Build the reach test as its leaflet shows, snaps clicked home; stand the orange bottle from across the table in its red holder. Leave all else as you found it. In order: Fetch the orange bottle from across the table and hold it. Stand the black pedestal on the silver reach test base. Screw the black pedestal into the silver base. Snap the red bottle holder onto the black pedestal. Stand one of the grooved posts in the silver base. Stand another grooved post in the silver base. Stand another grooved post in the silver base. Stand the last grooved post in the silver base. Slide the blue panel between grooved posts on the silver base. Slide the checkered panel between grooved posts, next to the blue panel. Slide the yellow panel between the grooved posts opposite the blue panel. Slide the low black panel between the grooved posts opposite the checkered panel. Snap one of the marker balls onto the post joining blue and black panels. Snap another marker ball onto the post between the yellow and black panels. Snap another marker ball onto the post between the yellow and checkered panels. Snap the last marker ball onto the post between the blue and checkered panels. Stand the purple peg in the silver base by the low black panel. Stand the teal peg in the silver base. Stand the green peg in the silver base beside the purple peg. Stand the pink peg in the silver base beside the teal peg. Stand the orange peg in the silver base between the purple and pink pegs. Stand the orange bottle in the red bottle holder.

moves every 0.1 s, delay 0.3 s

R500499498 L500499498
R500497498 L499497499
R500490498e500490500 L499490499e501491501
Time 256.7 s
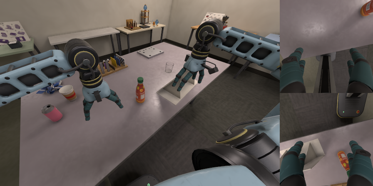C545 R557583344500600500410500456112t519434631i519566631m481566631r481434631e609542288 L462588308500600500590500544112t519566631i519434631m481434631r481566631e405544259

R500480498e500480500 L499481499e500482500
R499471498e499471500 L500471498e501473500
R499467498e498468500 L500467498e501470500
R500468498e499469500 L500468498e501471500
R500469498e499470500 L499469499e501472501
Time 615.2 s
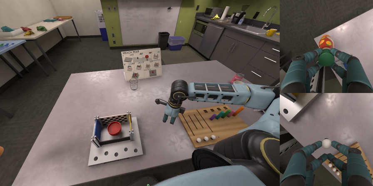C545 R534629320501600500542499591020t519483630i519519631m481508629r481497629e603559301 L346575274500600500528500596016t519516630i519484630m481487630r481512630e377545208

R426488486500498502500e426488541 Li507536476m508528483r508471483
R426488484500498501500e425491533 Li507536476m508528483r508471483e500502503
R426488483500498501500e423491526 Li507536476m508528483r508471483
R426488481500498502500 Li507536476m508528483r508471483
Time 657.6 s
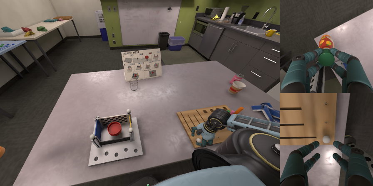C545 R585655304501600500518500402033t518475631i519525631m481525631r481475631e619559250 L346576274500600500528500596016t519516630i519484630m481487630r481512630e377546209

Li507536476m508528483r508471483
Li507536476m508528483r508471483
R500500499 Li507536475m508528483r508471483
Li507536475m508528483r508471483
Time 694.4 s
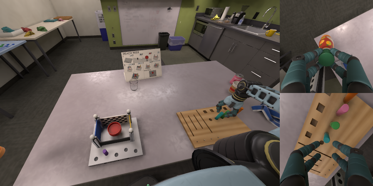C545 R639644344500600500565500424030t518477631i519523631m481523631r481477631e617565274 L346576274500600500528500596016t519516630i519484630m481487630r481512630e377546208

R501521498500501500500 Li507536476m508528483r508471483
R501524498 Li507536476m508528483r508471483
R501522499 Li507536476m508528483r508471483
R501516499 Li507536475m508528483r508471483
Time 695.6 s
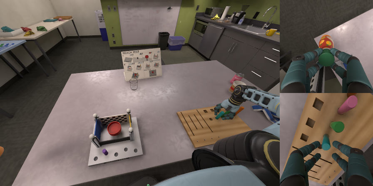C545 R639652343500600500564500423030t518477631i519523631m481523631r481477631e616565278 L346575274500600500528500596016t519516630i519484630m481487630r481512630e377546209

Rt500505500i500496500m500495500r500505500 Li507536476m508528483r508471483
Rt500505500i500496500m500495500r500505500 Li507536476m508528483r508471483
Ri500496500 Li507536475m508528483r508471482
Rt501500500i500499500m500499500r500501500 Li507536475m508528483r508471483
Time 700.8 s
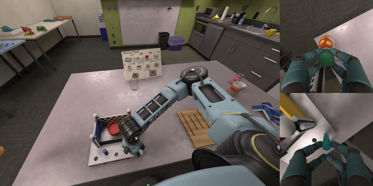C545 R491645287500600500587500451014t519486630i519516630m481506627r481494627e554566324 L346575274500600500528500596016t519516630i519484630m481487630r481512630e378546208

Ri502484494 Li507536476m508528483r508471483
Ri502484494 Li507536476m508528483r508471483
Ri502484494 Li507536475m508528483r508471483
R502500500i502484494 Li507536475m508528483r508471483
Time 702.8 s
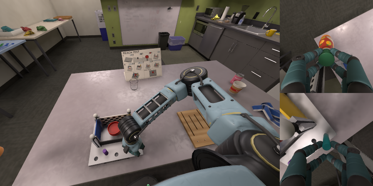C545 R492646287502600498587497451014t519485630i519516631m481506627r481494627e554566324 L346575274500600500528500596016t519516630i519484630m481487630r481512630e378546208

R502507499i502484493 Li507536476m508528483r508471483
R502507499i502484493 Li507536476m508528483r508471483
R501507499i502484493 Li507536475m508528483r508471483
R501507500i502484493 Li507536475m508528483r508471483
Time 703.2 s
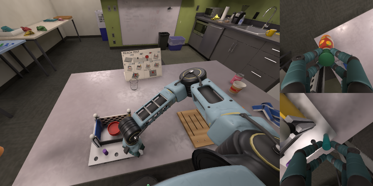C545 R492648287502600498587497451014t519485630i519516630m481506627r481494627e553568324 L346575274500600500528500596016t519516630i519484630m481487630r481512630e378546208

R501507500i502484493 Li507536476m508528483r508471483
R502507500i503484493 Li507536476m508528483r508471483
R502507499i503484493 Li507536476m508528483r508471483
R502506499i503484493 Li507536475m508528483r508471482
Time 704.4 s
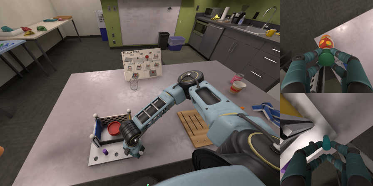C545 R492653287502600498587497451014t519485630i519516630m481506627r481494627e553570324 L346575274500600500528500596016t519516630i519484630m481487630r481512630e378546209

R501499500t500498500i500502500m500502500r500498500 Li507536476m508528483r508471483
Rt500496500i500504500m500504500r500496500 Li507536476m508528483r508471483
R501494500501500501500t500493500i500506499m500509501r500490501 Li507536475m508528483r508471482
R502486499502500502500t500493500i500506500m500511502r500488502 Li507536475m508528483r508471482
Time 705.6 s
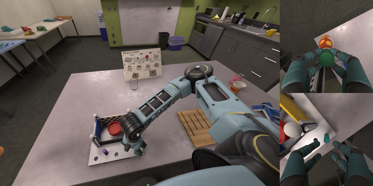C545 R493635290499600500587501450030t519477631i519523631m481522631r481478631e561559324 L346575274500600500528500596016t519516630i519484630m481487630r481512630e378546209

R550486553 Li507536476m508528483r508471483
R553495554500502500500 Li507536475m508528483r508471483
R556501553500502499500 Li507536475m508528483r508471482
R559503552500502499500 Li507536476m508528483r508471483
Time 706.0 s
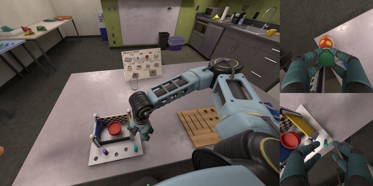C545 R503623303499600500586501449030t519477631i519523631m481523631r481477631e580555318 L346575274500600500528500596016t519516630i519484630m481487630r481512630e378546209

R561504550500503499500 Li507536476m508528483r508471483
R563504548 Li507536476m508528483r508471483
R566504545 Li507536476m508528483r508471483
R568504542501502499500 Li507536476m508528483r508471483
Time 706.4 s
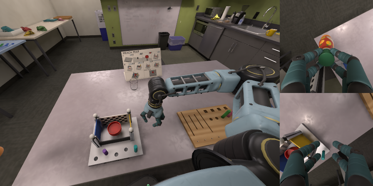C545 R519623319499600500585501447030t519477631i519523631m481523631r481477631e597557307 L346575274500600500528500596016t519516630i519484630m481487630r481512630e377546209

R569504539501502499500 Li507536475m508528483r508471482
R571504536501503499500 Li507536475m508528483r508471482
R572504532 Li507536476m508528483r508471483
R574505529500502499500 Li507536476m508528483r508471483
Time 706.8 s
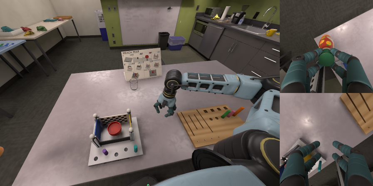C545 R536624332499600499584501446030t519477631i519523631m481523631r481477631e605559299 L346575274500600500528500596016t519516630i519484630m481487630r481512630e377546209

R575505525500502499500e513506475 Li507536476m508528483r508471483e500500502
R577504522500502499500 Li507536475m508528483r508471483
R577504518500502499500 Li507536475m508528483r508471483
R578504515500503499500 Li507536476m508528483r508471483
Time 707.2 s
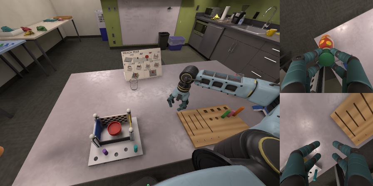C545 R559625344499600500583501444030t519477631i519523631m481523631r481477631e612560287 L346575274500600500528500596016t519516630i519484630m481487630r481512630e377546209

R579505511 Li507536476m508528483r508471483
R579505508501502499500 Li507536476m508528483r508471483
R580505504501502499500e505504484 Li507536475m508528483r508471482
R580504501501502499500e504504487 Li507536475m508528483r508471482
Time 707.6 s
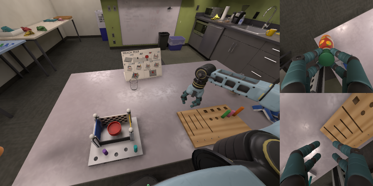C545 R579626349499600499581500442030t519477631i519523631m481523631r481477631e615561282 L346575274500600500528500596016t519516630i519484630m481487630r481512630e377546209

R580504497500502499500e502506490 Li507536476m508528483r508471483
R579505495500502499500 Li507536476m508528483r508471483
R579507491500503499500 Li507536476m508528483r508471483
R578509489 Li507536475m508528483r508471483
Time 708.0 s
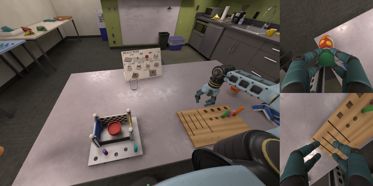C545 R606627352499600500580501440030t519477631i519523631m481523631r481477631e617562276 L346574274500600500528500596016t519516630i519484630m481487630r481512630e377546209

R576511486 Li507536475m508528483r508471483
R574514484501502499500 Li507536476m508528483r508471483
R565520485 Li507536476m508528483r508471483
R553526486500502498500 Li507536476m508528483r508471483
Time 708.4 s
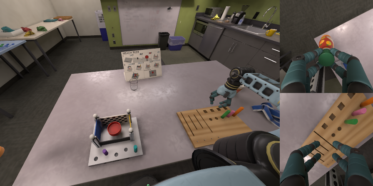C545 R626630350499600499579501438030t519477631i519523631m481523631r481477631e617564275 L346575274500600500528500596016t519516630i519484630m481487630r481512630e377546209

R537527490 Li507536476m508528483r508471483
R523524493 Li507536475m508528483r508471482
R512518496 Li507536475m508528483r508471482
R506512498e497504505 Li507536476m508528483r508471483
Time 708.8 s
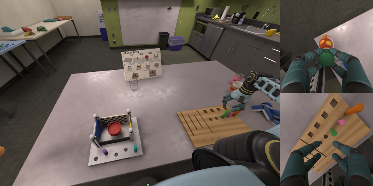C545 R646636347498600500578501437030t519477631i519523631m481523631r481477631e615563279 L346575274500600500528500596016t519516630i519484630m481487630r481512630e377546209

R503507499e498504502 Li507536476m508528483r508471483
Re500503500 Li507536476m508528483r508471483
R501501499 Li507536475m508528483r508471483
Li507536476m508528483r508471483
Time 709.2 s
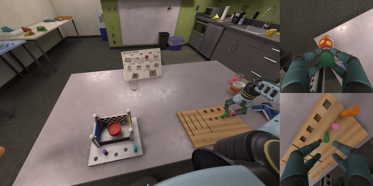C545 R651642345500600499577500436030t519477631i519523631m481523631r481477631e614564283 L346575274500600500528500596016t519516630i519484630m481487630r481512630e377546209

Li507536476m508528483r508471483
Li507536476m508528483r508471483
Li507536475m508528483r508471482
Li507536475m508528483r508471482
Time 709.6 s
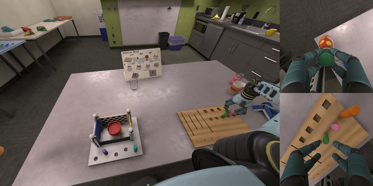C545 R652642345500600499577500436030t519477631i519523631m481523631r481477631e614564283 L346575274500600500528500596016t519516630i519484630m481487630r481512630e377546209

Li507536476m508528483r508471483
R499499498 Li507536476m508528483r508471483
Li507536476m508528483r508471483
Li507536475m508528483r508471483
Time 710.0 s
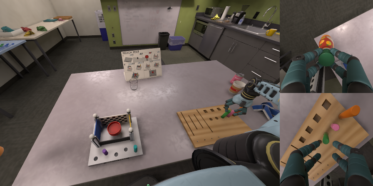C545 R652642345500600499577500436030t519477631i519523631m481523631r481477631e614564283 L346575274500600500528500596016t519516630i519484630m481487630r481512630e377546209

Li507536475m508528483r508471483
Li507536476m508528483r508471483
Li507536476m508528483r508471483
Li507536476m508528483r508471483
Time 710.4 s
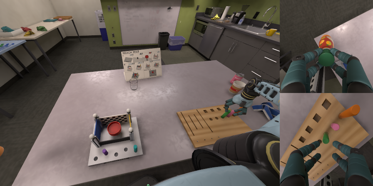C545 R651642345500600499577499436030t519477631i519523631m481523631r481477631e614564282 L346575274500600500528500596016t519516630i519484630m481487630r481512630e377546209

R500501499 Li507536476m508528483r508471483
R500507499501500500500 Li507536475m508528483r508471482
R500515499 Li507536475m508528483r508471482
R500522499501500501500 Li507536476m508528483r508471483
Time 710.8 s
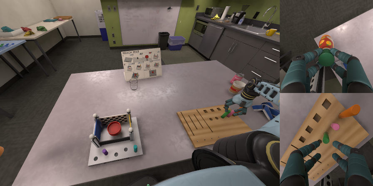C545 R651642345500600499577500436030t519477631i519523631m481523631r481477631e614564282 L346575274500600500528500596016t519516630i519484630m481487630r481512630e377546209

R500525499 Li507536476m508528483r508471483
R501521499 Li507536476m508528483r508471483
R502515499 Li507536476m508528483r508471483
R502509499 Li507536475m508528483r508471483
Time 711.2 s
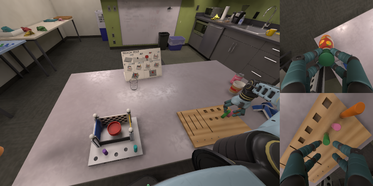C545 R651646345500600500577500436030t519477631i519523631m481523631r481477631e613564284 L346575274500600500528500596016t519516630i519484630m481487630r481512630e377546209

R501504499 Li507536475m508528483r508471483
Li507536476m508528483r508471483
Li507536476m508528483r508471483
Li507536476m508528483r508471483
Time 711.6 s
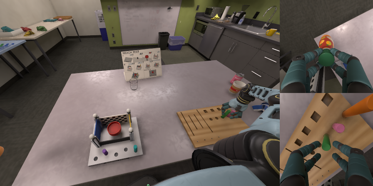C545 R651652345499600500577501436030t519477631i519523631m481523631r481477631e611564289 L346575274500600500528500596016t519516630i519484630m481487630r481512630e377546209

Li507536475m508528483r508471482
Rt500504500i500496500m500496500r500505500 Li507536475m508528483r508471482
Li507536476m508528483r508471483
Rt500504500i500496500m500496500 Li507536476m508528483r508471483
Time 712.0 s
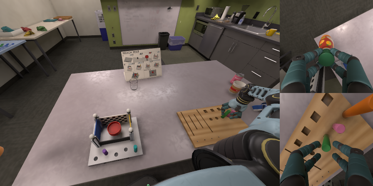C545 R651652345499600500577501436030t519477631i519523631m481523631r481477631e610564290 L346575274500600500528500596016t519516630i519484630m481487630r481512630e377546209

Rt500504500i500496500m500496500r500505500 Li507536476m508528483r508471483
Rt500504500i500496500m500496500 Li507536475m508528483r508471483
Rt500504500i500496500m500496500 Li507536475m508528483r508471483
Rt500502499i500497499m500496499r500504499 Li507536476m508528483r508471483
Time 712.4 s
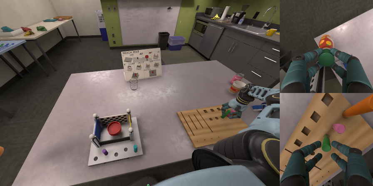C545 R651652345499600500577501436023t519481631i519520631m481520631r481481631e611564290 L346575274500600500528500596016t519516630i519484630m481487630r481512630e377546209

Rt500505498i500491497m500491497r500509497 Li507536476m508528483r508471483
Rt500509496i500485494m500487494r500514494 Li507536476m508528483r508471483
Ri500485494m500488495 Li507536475m508528483r508471482
R500498499t500510497i500484494m500492497r500509496 Li507536475m508528483r508471482
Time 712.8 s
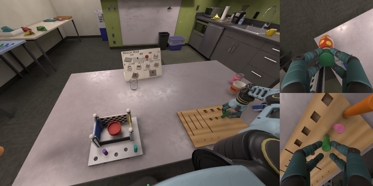C545 R651652345499600500577501436017t519484631i519517631m481515630r481486630e611564290 L346575274500600500528500596016t519516630i519484630m481487630r481512630e377546209

R499490499r500506497 Li507536476m508528483r508471483
R499480499 Li507536476m508528483r508471483
R495467499 Li507536476m508528483r508471483
R490456500 Li507536476m508528483r508471483
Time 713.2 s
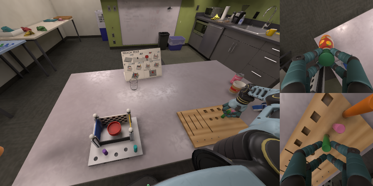C545 R651652345499600500577501436015t519485630i519516630m481507627r481494627e610564289 L346575274500600500528500596016t519516630i519484630m481487630r481512630e377546209

R477449503500500499500 Li507536475m508528483r508471483
R462447505 Li507536475m508528483r508471482
R448453507 Li507536476m508528483r508471483
R437461508 Li507536476m508528483r508471483
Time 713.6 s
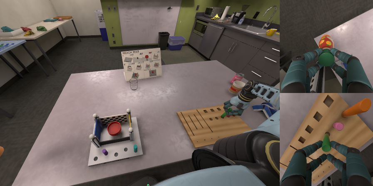C545 R649645345499600500577501436015t519485630i519516630m481507628r481495627e614564282 L346575274500600500528500596016t519516630i519484630m481487630r481512630e377546209

R430471508 Li507536476m508528483r508471483
R425479507 Li507536475m508528483r508471483
R423485505 Li507536475m508528483r508471482
R422488503e498500507 Li507536476m508528483r508471483
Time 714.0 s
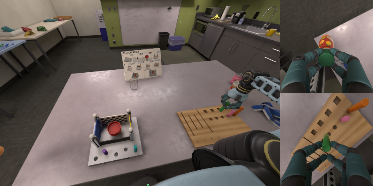C545 R636630347500600500577500436015t519485630i519516630m481507628r481495627e617563274 L346575274500600500528500596016t519516630i519484630m481487630r481512630e377546209

R421490501 Li507536476m508528483r508471483
R420491499 Li507536476m508528483r508471483
R420492497 Li507536476m508528483r508471483
R420492495 Li507536475m508528483r508471482
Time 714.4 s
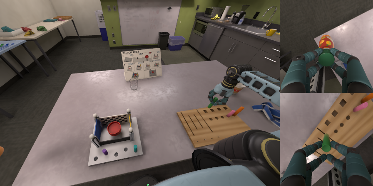C545 R613625350501600501577500436015t519485630i519516630m481507628r481495627e617562273 L346575274500600500528500596016t519516630i519484630m481487630r481512630e377546209

R421493492 Li507536475m508528483r508471483
R421493490 Li507536476m508528483r508471483
R421493488 Li507536476m508528483r508471483
R421493486 Li507536476m508528483r508471483
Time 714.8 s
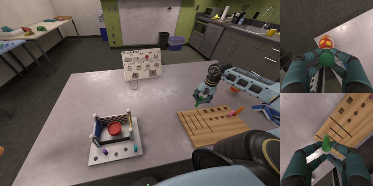C545 R589622350501600501577500436015t519485630i519516630m481507628r481495627e616561278 L346575274500600500528500596016t519516630i519484630m481487630r481512630e377546209

R422493484 Li507536475m508528483r508471483
R422492482 Li507536475m508528483r508471482
R423493480 Li507536476m508528483r508471483
R423493478e468490543 Li507536476m508528483r508471483e500499503
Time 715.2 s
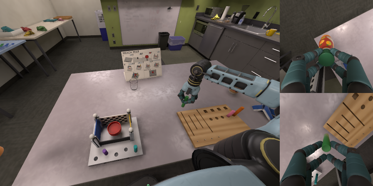C545 R562619347501600501577500436015t519485630i519516630m481507628r481495627e611559289 L346575274500600500528500596016t519516630i519484630m481487630r481512630e377546209

R424493475e463488543 Li507536476m508528483r508471483
R425492473e459486542 Li507536476m508528483r508471483
R427492471 Li507536475m508528483r508471482
R428492469 Li507536475m508528483r508471483
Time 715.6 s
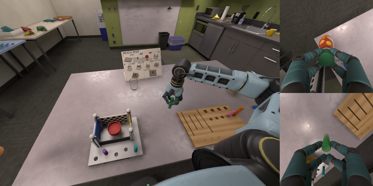C545 R542617342501600500577500436015t519485630i519516630m481507628r481495627e605558299 L346575274500600500528500596016t519516630i519484630m481487630r481512630e377546209

R428492467 Li507536476m508528483r508471483
R429493465 Li507536476m508528483r508471483
R430493463e435490529 Li507536476m508528483r508471483
R431493461e433490524 Li507536476m508528483r508471483
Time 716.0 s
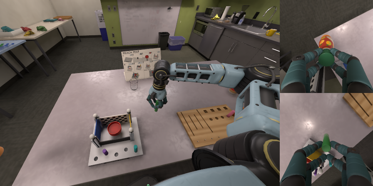C545 R519615334501600501577500436015t519485630i519516630m481507628r481495627e592554311 L346575274500600500528500596016t519516630i519484630m481487630r481512630e377546208

R432492459e431490519 Li507536475m508528483r508471482
R433492457e429490513 Li507536475m508528483r508471482
R434492456 Li507536476m508528483r508471483
R435493454 Li507536476m508528483r508471483
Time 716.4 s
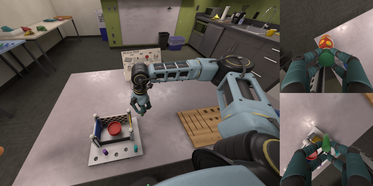C545 R495613323501600501577500436015t519485630i519516630m481507628r481495627e568550322 L346575274500600500528500596016t519516630i519484630m481487630r481512630e377546208

R437493452 Li507536476m508528483r508471483
R438494451 Li507536475m508528483r508471483
R439497449 Li507536475m508528483r508471482
R440501448 Li507536476m508528483r508471483
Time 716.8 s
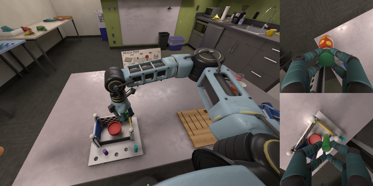C545 R477610312501600501577500436015t519485630i519516630m481507628r481495627e552548324 L346575274500600500528500596016t519516630i519484630m481487630r481512630e378546208

R442508447 Li507536476m508528483r508471483
R445517447 Li507536476m508528483r508471483
R451531451 Li507536475m508528483r508471483
R459544457 Li507536475m508528483r508471482
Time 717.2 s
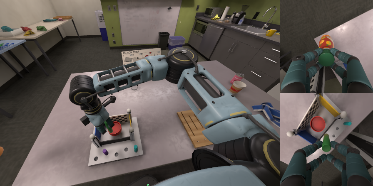C545 R457609297501600500577500436015t519485630i519516630m481507628r481495627e530547320 L347575274500600500528500596016t519516630i519484630m481487630r481512630e378546208

R471557468 Li507536476m508528483r508471483
R483564479 Li507536476m508528483r508471483
R492563488 Li507536476m508528483r508471483
R498556494 Li507536476m508528483r508471483
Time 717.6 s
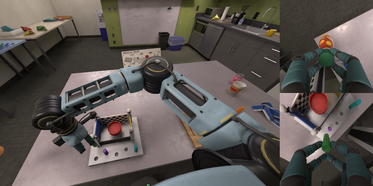C545 R440619281501600500577499436015t519485630i519516630m481507628r481495627e509554310 L347575274500600500528500596016t519516630i519484630m481487630r481512630e378546209

R500543497 Li507536475m508528483r508471482
R501531498 Li507536475m508528483r508471483
R502520498 Li507536476m508528483r508471483
R502512499 Li507536476m508528483r508471483
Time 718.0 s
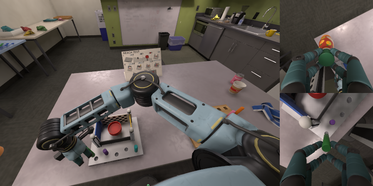C545 R436635278501600500577499436015t519485630i519516630m481507628r481495627e505561307 L347575274500600500528500596016t519516630i519484630m481487630r481512630e378546209

Li507536476m508528483r508471483
Li507536476m508528483r508471483
Li507536475m508528483r508471482
Li507536475m508528483r508471482
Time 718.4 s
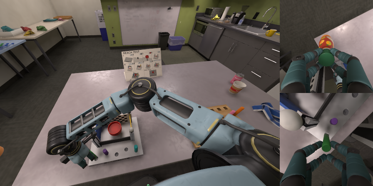C545 R436644277500600500577500436015t519485630i519516630m481507628r481495627e504565305 L347575274500600500528500596016t519516630i519484630m481487630r481512630e378546209

Li507536476m508528483r508471483
Li507536476m508528483r508471483
Li507536476m508528483r508471483
Li507536475m508528483r508471483
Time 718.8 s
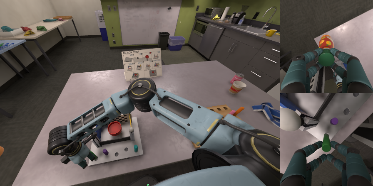C545 R436644277500600500577500436015t519485630i519516630m481507628r481495627e504566305 L347575274500600500528500596016t519516630i519484630m481487630r481512630e378546209

R503499500 Li507536475m508528483r508471483
Li507536476m508528483r508471483
Li507536476m508528483r508471483
Li507536476m508528483r508471483
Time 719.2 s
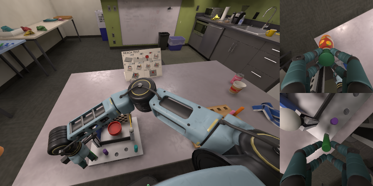C545 R436644277500600500577500436015t519485630i519516630m481507628r481495627e504566305 L347575274500600500528500596016t519516630i519484630m481487630r481512630e378546209

Li507536476m508528483r508471483
Li507536475m508528483r508471482
Li507536475m508528483r508471482
Li507536476m508528483r508471483
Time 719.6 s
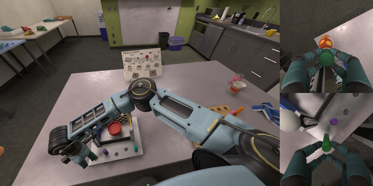C545 R436644278500600500577500436015t519485630i519516630m481507628r481495627e504566306 L347575274500600500528500596016t519516630i519484630m481487630r481512630e378546209

Li507536476m508528483r508471483
R502501499 Li507536476m508528483r508471483
R502503499 Li507536475m508528483r508471483
R502504499 Li507536475m508528483r508471483
R502505499 Li507536476m508528483r508471483
